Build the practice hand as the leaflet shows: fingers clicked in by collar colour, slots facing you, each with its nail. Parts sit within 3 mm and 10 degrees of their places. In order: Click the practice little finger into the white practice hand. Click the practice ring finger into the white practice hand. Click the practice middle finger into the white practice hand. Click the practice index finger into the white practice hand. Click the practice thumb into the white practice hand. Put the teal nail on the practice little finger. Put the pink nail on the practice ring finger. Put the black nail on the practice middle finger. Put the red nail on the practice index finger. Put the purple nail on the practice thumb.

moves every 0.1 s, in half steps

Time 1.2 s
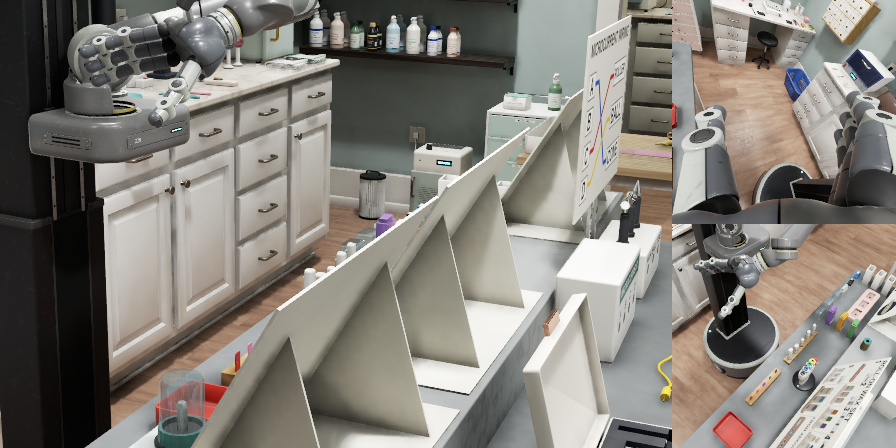C516 R415572682425546452435467569153t500408676i530590678m500590678r470590678e474546814

hold
Ri500503499r500503499
Ri500513494r500513494
Ri500520490r500520490
Ri500528483r500528483
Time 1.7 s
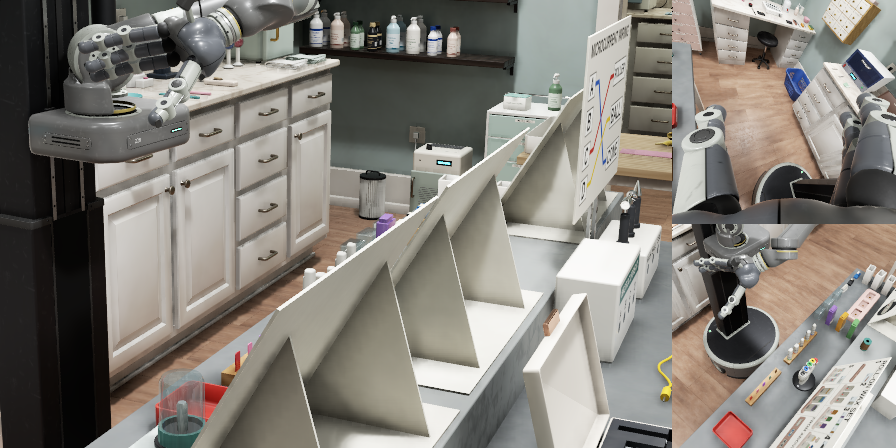C516 R415572682425546452435467569153t500408676i530606671m500590678r470606671e474546814

Ri500522485r500522485
Ri500512491r500512491
Ri500506495r500506495
Ri500503497r500503497
Rt500501500m500499500
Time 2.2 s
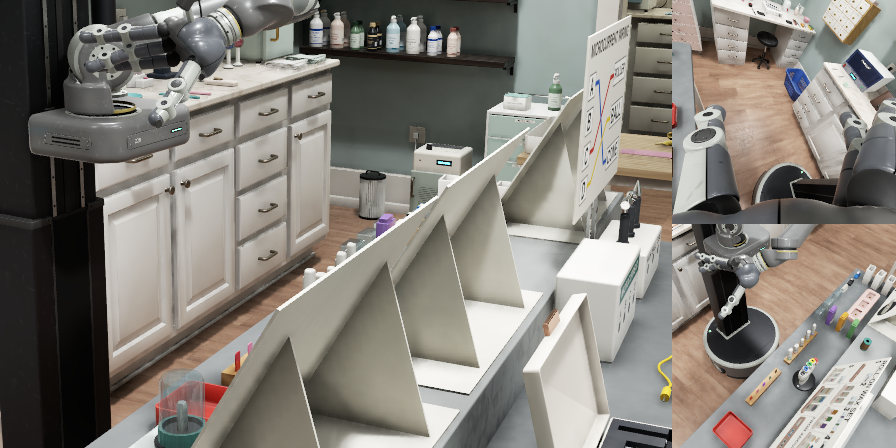C516 R415572682425546452435467569153t500407676i530623659m500590678r470623659e474546814

R508504502501500498500t500509500m500491500
R521512508502498497500t500512500m500488500
R536520515501496494500t500511499m500489499
R547526519502494492500t500509499m500490499
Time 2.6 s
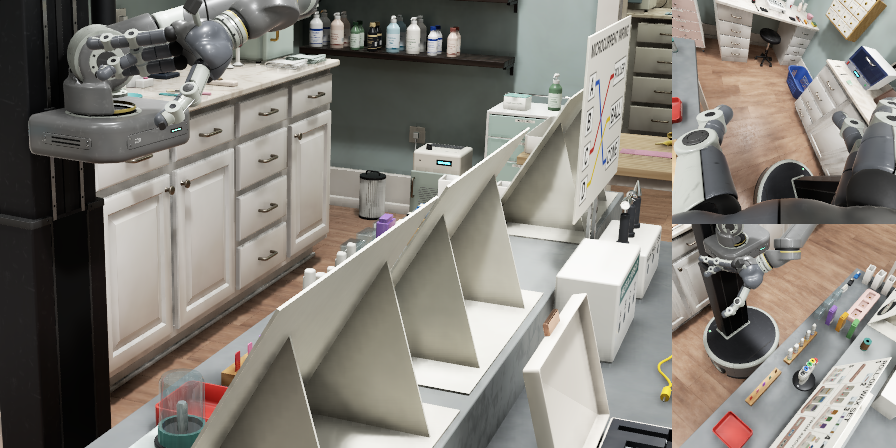C516 R420575684427548451433468567137t500418676i530621660m500578678r470621660e473546817

R553530521502494492500t500507500m500489500
R556530520504496490500t500507500m500488500
R556530520504496490500t500507500m500488500
R553532521504494490500t500507500m500488500
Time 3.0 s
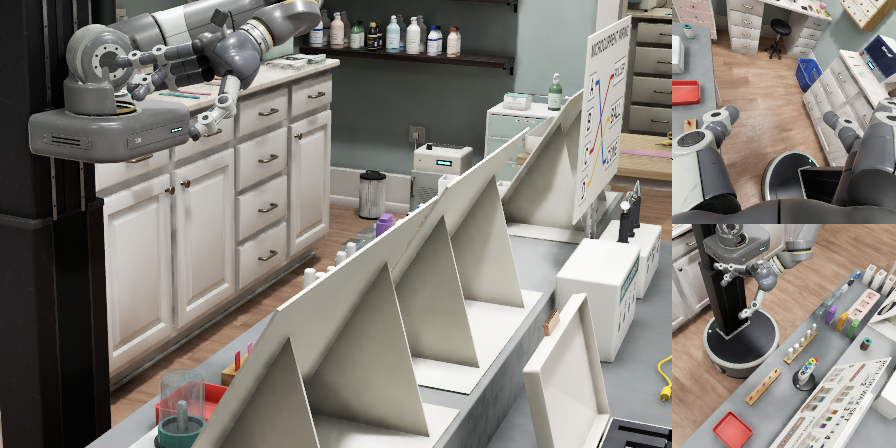C516 R432582689433554449429471564114t500427676i530621660m500564678r470621660e472547823

R553532521504494490500t500508500m500488500
R553530521504494490500t500508499m500488500
R554530519506494490500t500509500m500488500
R553530521506494490500t500509500m500488500
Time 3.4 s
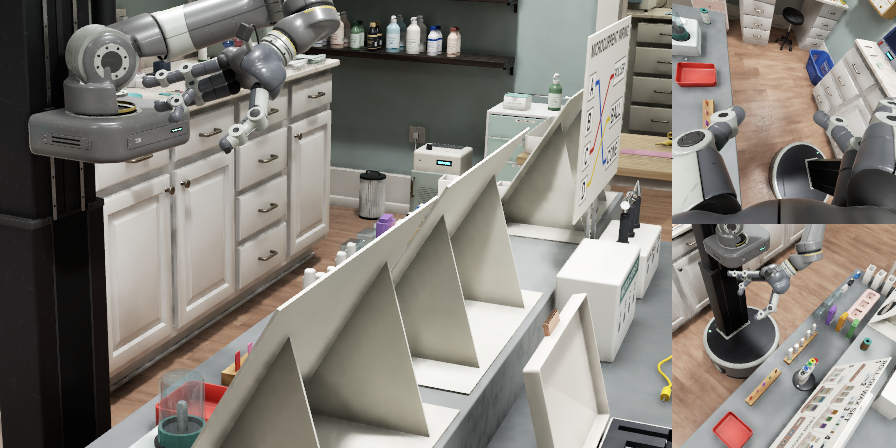C516 R443588693438559448425474560094t500434676i530621660m500552678r470621660e470547827

R553530521504494490500t500510500m500488500
R555530522504494490500t500510500m500488500e493498515
R556530520504494490500t500510500m500488500e493494512
R554532519504494490500t500509500m500495500
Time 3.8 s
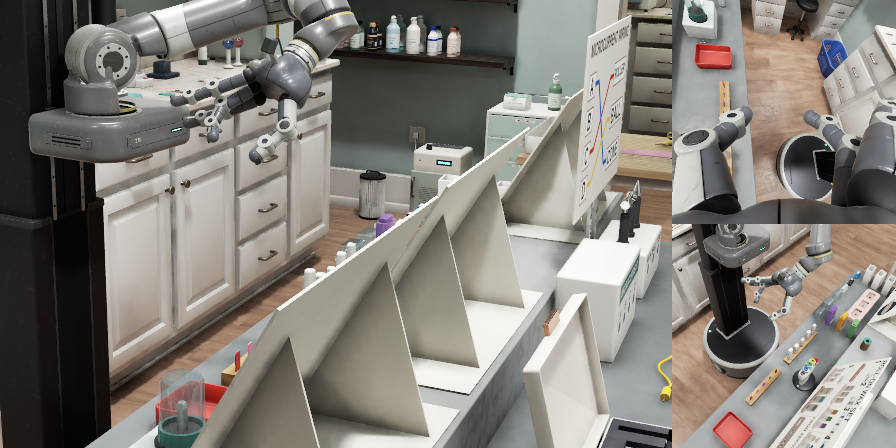C516 R457596698446565447420479556067t500446676i530621660m500536678r470621660e468547830

R551530520504494490500t500511500m500495500
R553530521504494490500t500512500
R555532522504494490500t500512500
R553532521504494490500t500512500
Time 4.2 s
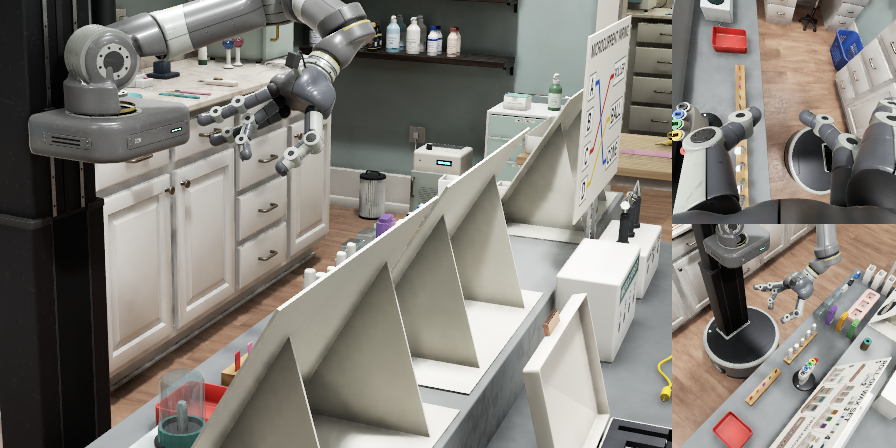C516 R468602702452569446417482552052t500457676i530621660m500531678r470621660e468548833

R553530521505494489500t500503499i500503497m500494499r500503497
R554530519505494489500t500507498i500500499m500486496r500500499
R551532520505494489500t500503499i500504497m500498499r500504497
R551536520506492487500t500508499i500502498m500495499r500502498
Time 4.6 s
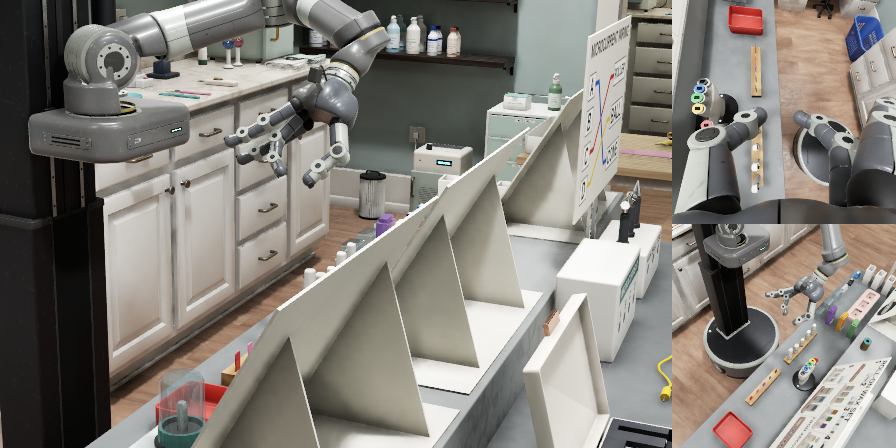C516 R480609707459574446413488548035t500465675i530619662m500523676r470619662e467549834

R548540518506492487500t500502501i500506495m500508502r500506495
R542544516505492489500
R538550514504494490500
R534554514m500503501
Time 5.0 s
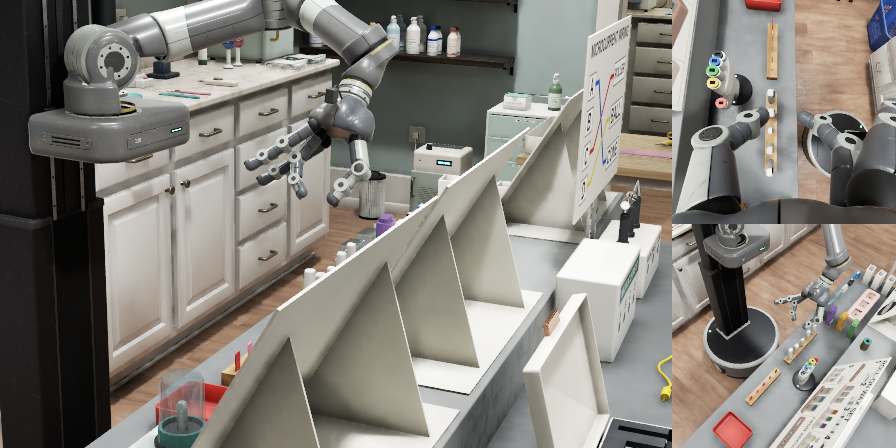C516 R491620711470579447410494543038t500468676i530624658m500529678r470624658e468551835

R526560511
R521562508
R516562505
R510564504
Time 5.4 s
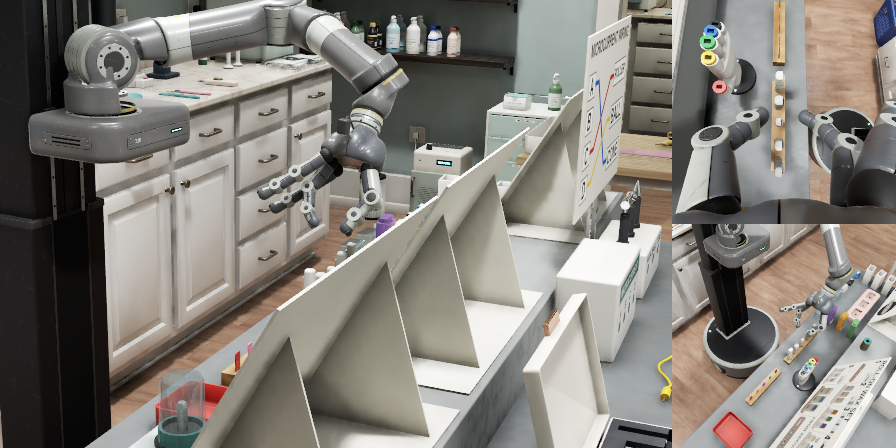C516 R496634713470579447410494543040t500467676i530624657m500530678r470624657e470560834

R506556501
R502542501
R498524499
hold
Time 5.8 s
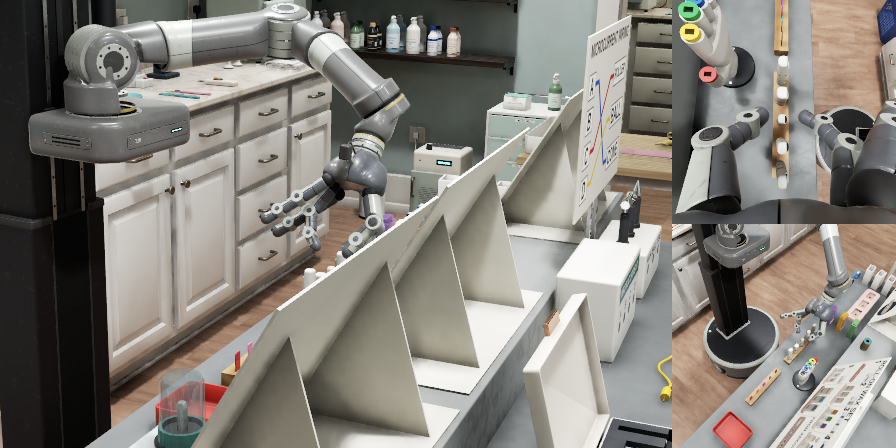C516 R497644714470579447410494543040t500467676i530624657m500530678r470624657e471565834

hold
hold
hold
R499512502
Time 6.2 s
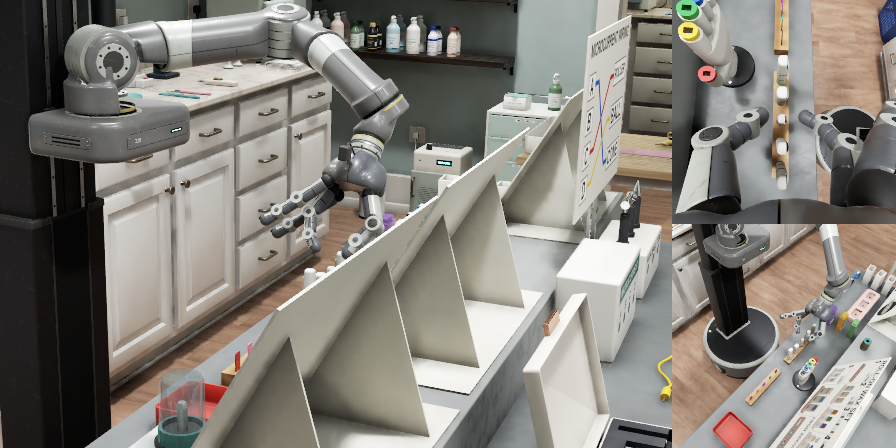C516 R497644714470580447410494542040t500467676i530624657m500530678r470624657e471565834

R499526502t500503500m500497500
R500536500t500504499m500494498
R498540499t500503500m500497500
R498540499t500505500m500496500
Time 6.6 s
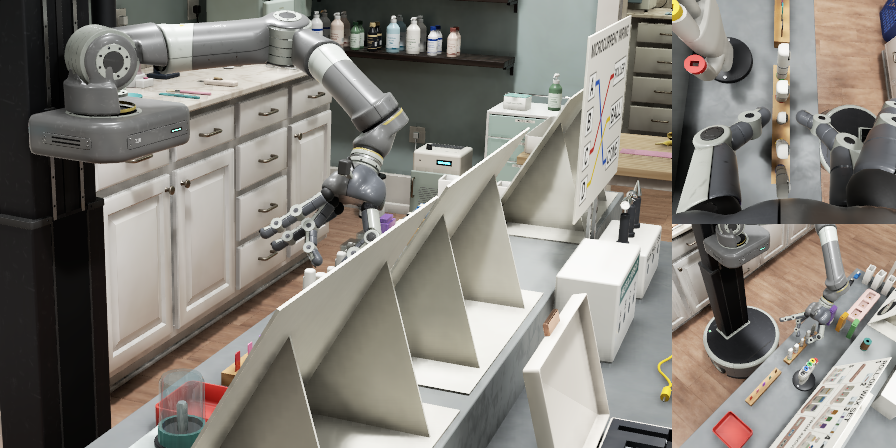C516 R497651714470579447410494543033t500470676i530624657m500526677r470624657e472570834

R500536500m500497501
R500530500t500501500m500499500
R500524500t500506498i500499501m500491497r500499501
R500514500500500500500t500502500i500500499m500498500r500500499
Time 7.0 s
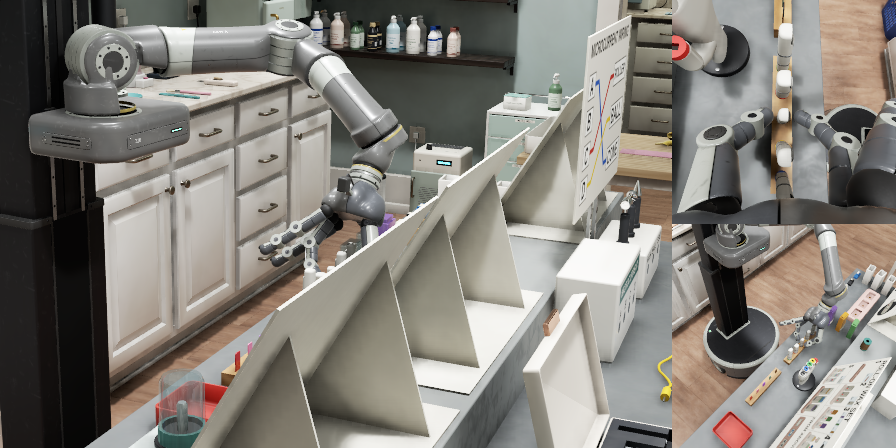C516 R497658714470579447410494543026t500474675i530624657m500523677r470624657e472574833

Rt500504499i500499501m500494499r500499501
Rt500507498i500496503m500490497r500496503
Rt500501500i500503498m500498500r500503498
Rt500506499i500501499m500492498r500501499
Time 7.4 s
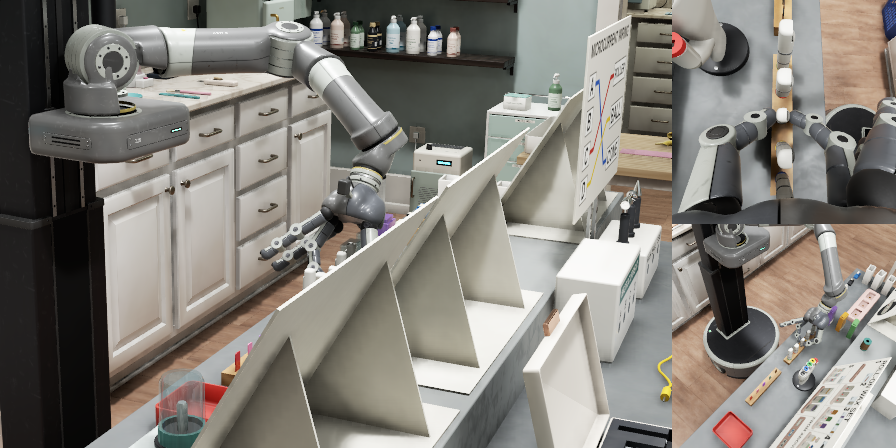C516 R497659714470579447410494543015t500478674i530621661m500516676r470621661e472574833

Rt500512496i500494504m500483493r500494504
Rt500516494m500476489
Ri500492506r500492506
Rt500516494i500492505m500477489r500492505
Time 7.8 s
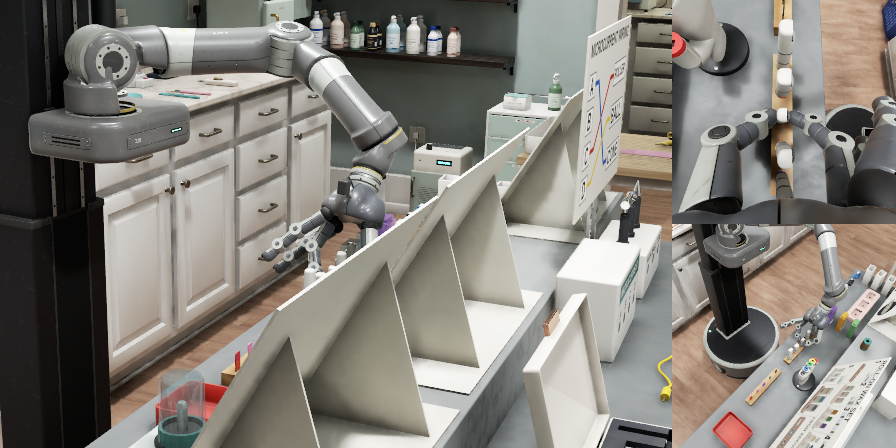C516 R497659714470579447410494543012t500480674i530616664m500515676r470616664e472574833

Ri500492505r500492505
Ri500492505r500492505
Ri500492505r500492505
R500498500i500492504r500492504
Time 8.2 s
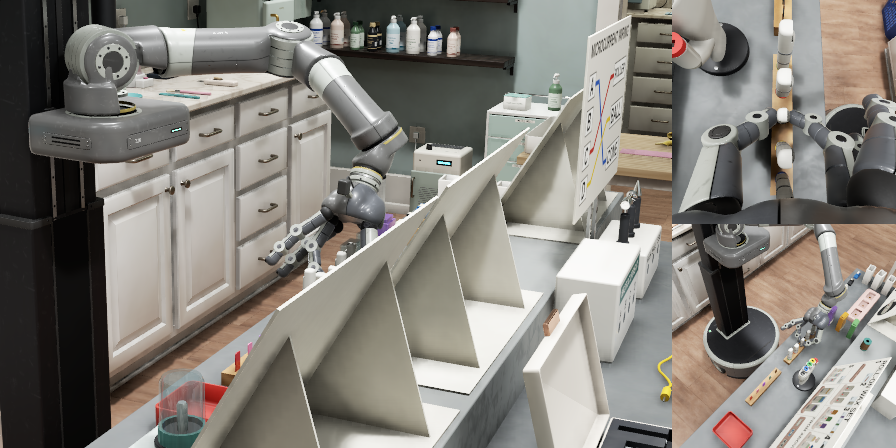C516 R497659714470579447410494543011t500480674i530606670m500515676r470606670e472574833

R500486500i500492504r500492504
R500470500i500493504r500493504
R498456499
R500444496i500496502r500496502
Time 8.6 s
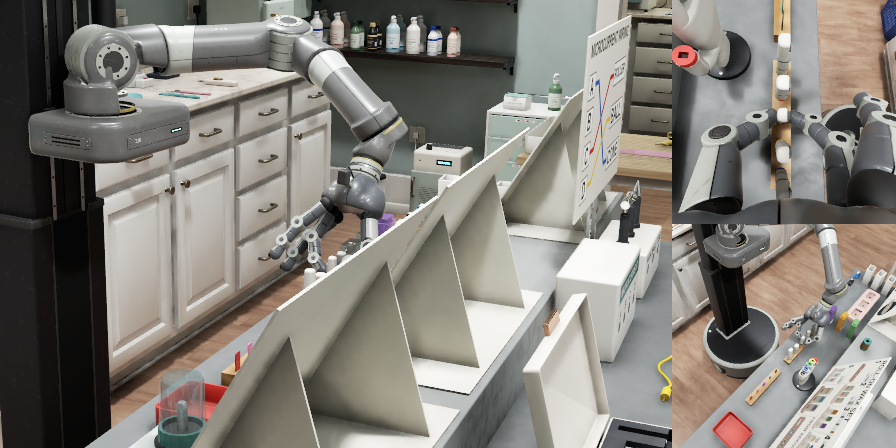C516 R497653714470580447410494542011t500480674i530597675m500515676r470597675e472570834

R503428488
R505418477
R508418456
R513426437
